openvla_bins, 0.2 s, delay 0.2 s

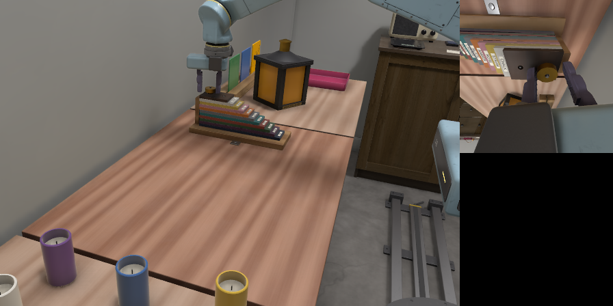R -37 -174 1120, -5 90 43, -99 -9 7, 38. Base. Camera 459, 5 -90 -44

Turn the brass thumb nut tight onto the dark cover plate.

128 128 128 128 127 127 75 128 128 128
